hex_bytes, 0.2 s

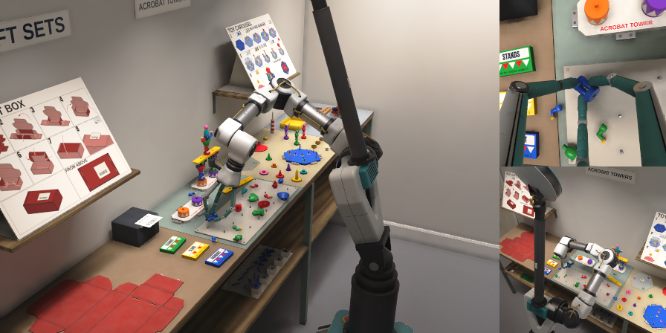R -131 954 1739, -39 92 3, 81 32 49, 21, tips 0 -15 199, 16 8 199, -16 9 199. Camera 1002, 0 40 91, 100 0 0

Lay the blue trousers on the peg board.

7E58D68648247E3807F74800800800800800800800800800
